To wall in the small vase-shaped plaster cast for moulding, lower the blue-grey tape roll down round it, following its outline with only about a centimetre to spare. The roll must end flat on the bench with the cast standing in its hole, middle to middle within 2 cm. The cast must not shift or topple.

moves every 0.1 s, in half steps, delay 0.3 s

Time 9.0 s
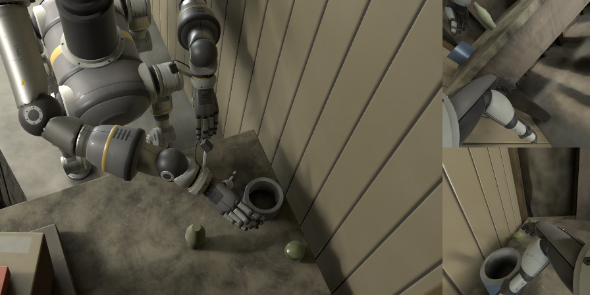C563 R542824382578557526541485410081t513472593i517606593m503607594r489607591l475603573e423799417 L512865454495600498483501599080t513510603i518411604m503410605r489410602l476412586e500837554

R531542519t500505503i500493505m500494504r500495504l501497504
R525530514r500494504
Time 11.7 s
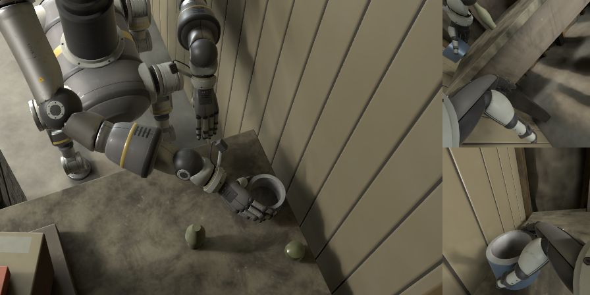C563 R550831387578557526541485410081t513492603i517596600m503591605r489588602l476587586e433802423 L512865454495600498483501599080t513510603i518411604m503410605r489410602l476412586e500837554

R449420467500510500500
R437432460500510500500
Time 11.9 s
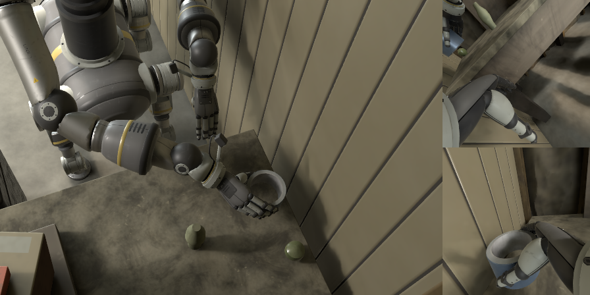C563 R549823386578557525540485410081t513493604i518597599m503592605r489589602l476587586e430800420 L512865454495600498483501599080t513510603i518411604m503410605r489410602l476412586e500837554

R427448453500510500500
R422460450500508500500t498521502r501495501
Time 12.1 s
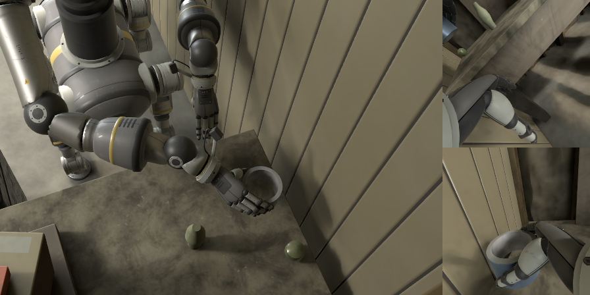C563 R544813383579557522537485408081t513492604i518597599m503591605r489589602l476587586e426798417 L512865454495600498483501599080t513510603i518411604m503410605r489410602l476412586e501837554

R421474448500508500500
R421484448500510500500
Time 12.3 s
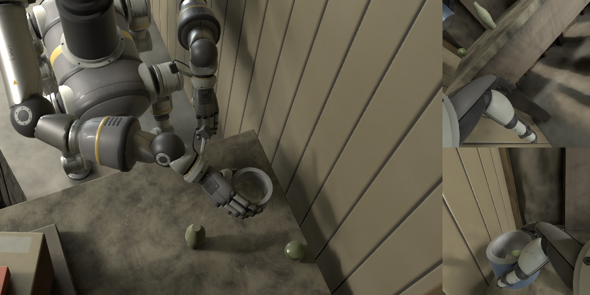C563 R536806378580557519533485407081t513492604i518597599m503592605r489589602l476587586e420796414 L512865454495600498483501599080t513510603i518411604m503410605r489410602l476412586e500837554

R429494454500508500500
R441500461500506500500
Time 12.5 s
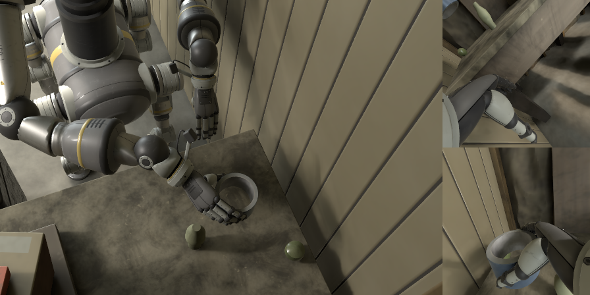C563 R528802372581557516530485406081t513492604i518596599m503591605r489589602l476587586e412794411 L512865454495600498483501599080t513510603i518411604m503410605r489410602l476412586e500837554

R456506471
R469510481
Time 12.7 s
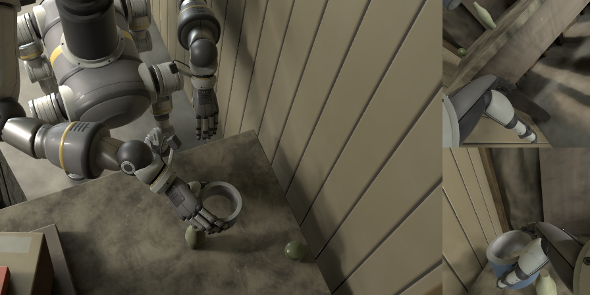C563 R519801366581557513526485405081t512492603i518596599m503591605r489588602l476587586e405793410 L512865454495600498483501599080t513510603i518411604m503410605r489410602l476412586e500837554

R483508490
hold
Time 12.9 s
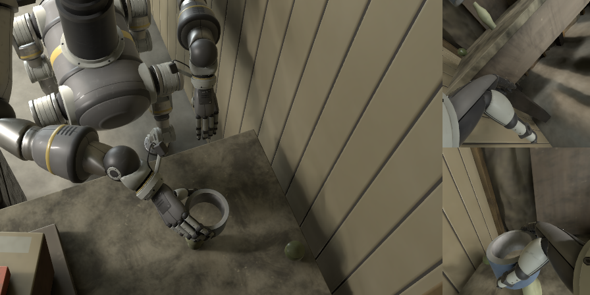C563 R513801362581557511524485404081t512492603i518596599m503591605r489588602l476587586e400793409 L512865454495600498483501599080t513510603i518411604m503410605r489410602l476412586e500837554

hold
hold
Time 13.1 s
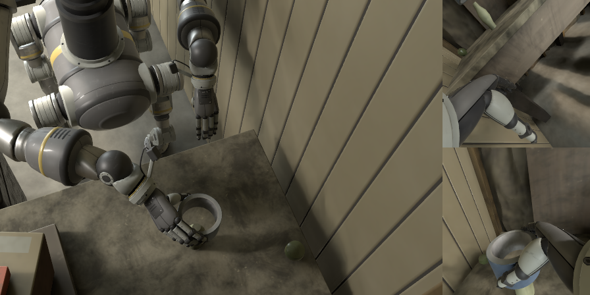C563 R510803361581557511524485404081t512492603i518596599m503591605r489588602l476587586e397792409 L512865454495600498483501599080t513510603i518411604m503410605r489410602l476412586e501837554

R499516502501502498500
R499532502
R499544502501500498500t499520502i499488504m501485502r501494501
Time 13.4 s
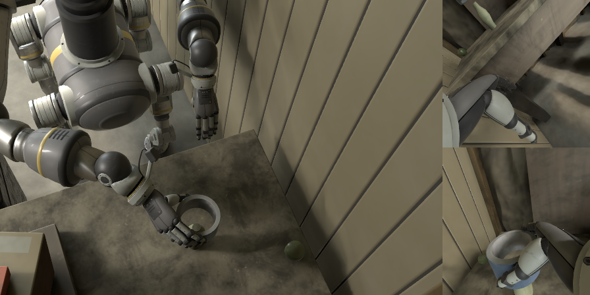C563 R510803361581557512524485404081t512492603i518596599m503591605r489588602l476587586e397792409 L512865454495600498483501599080t513510603i518411604m503410605r489410602l476412586e500837554

R499548502502498496500
R501556503
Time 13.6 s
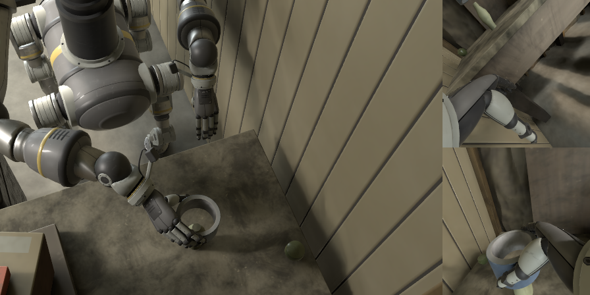C563 R510804361582556511523485404081t512492603i518596599m503591605r489588602l476587586e396793409 L512865454495600498483501599080t513510603i518411604m503410605r489410602l476412586e500837554

R500562500
R500564500
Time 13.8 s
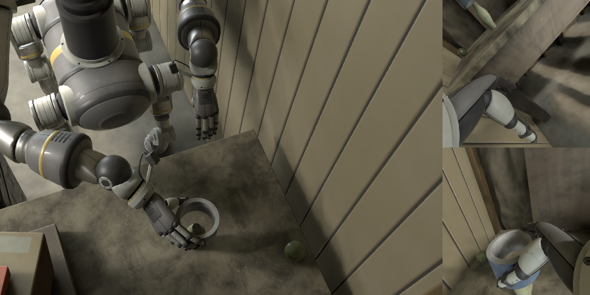C563 R510809361582556511523485404081t512492603i518596599m503591605r489588602l476587586e397796410 L512865454495600498483501599080t513510603i518411604m503410605r489410602l476412586e500837554

R500562500
R499554502
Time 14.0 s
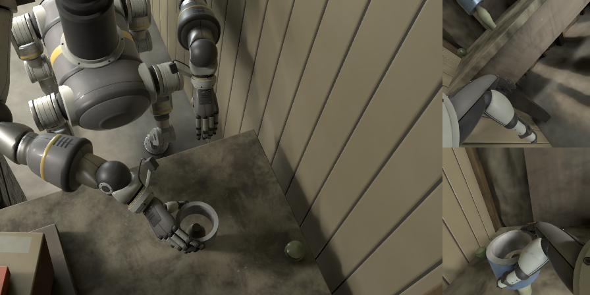C563 R510815361583555512524486404081t512492603i518596599m503591605r489588602l476587586e397799412 L512865454495600498483501599080t513510603i518411604m503410605r489410602l476412586e500837554

R499548502
R498540499
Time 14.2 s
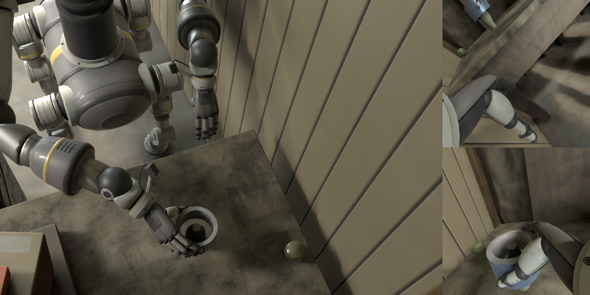C563 R510822361583555512524486404081t512492603i517596599m503591605r489588602l476587586e398802413 L512865454495600498483501599080t513510603i518411604m503410605r489410602l476412586e500837554

R500532500
R500524500
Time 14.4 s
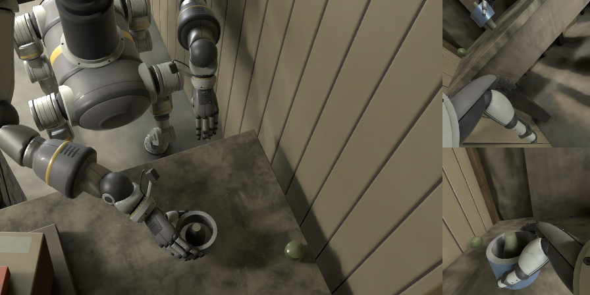C563 R510829361583555512524486404081t512492603i517596599m503591605r489588602l476587586e399804415 L512865454495600498483501599080t513510603i518411604m503410605r489410602l476412586e500837554

R500518500
Rt498519502i500489504r501493502
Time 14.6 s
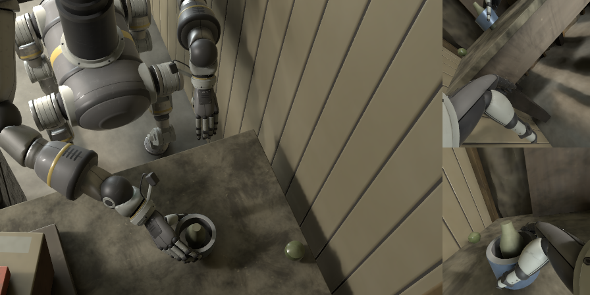C563 R510833361583555512524486404081t512492603i517596599m503591605r489588602l476587586e399806416 L512865454495600498483501599080t513510603i518411604m503410605r489410602l476412586e500837554

hold
R499502502
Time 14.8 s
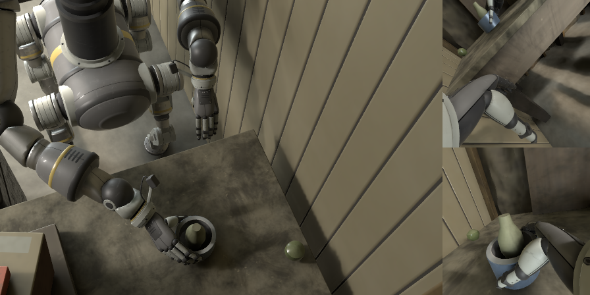C563 R510836361583555512524486404081t512492603i517596599m503591605r489588602l476587586e400807417 L512865454495600498483501599080t513510603i518411604m503410605r489410602l476412586e500837554

hold
R500502500t499513502i499492503m500488501r500495501
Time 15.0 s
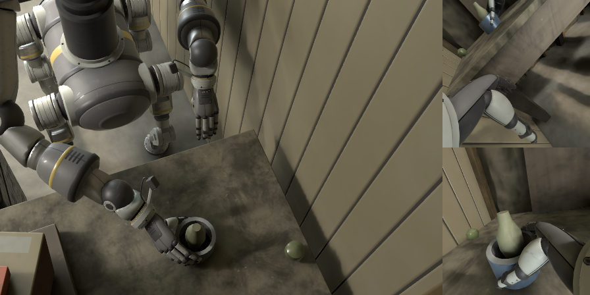C563 R510837361583555512524485404081t512492603i518596599m504591605r490588602l476587586e401807417 L512865454495600498483501599080t513510603i518411604m503410605r489410602l476412586e500837554

Rt499505501i500497501m500496501r500498500
Rt499500500i500501500m500501500r500501500
Rt500499500l500501499
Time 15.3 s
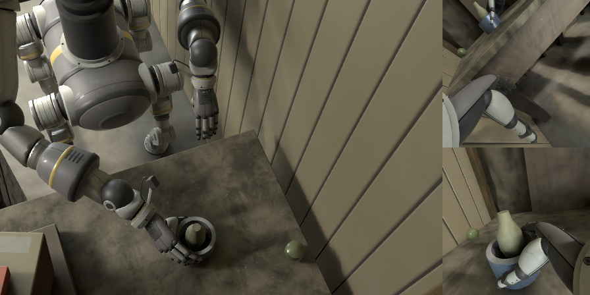C563 R510837361583555512524486404081t512492603i518596599m504591605r490588603l476587586e400807417 L512865454495600498483501599080t513510603i518411604m503410605r489410602l476412586e500837554

Ri500500499m500501499r500501500
Ri499500499m500501499r500501499l500502498
Rt499499500i499502498m500503498r500503498l500504498
Rt499495498i499508495m500506496r500507496l500507495
Rt502488494i499512491m500507495r500508495l500509494
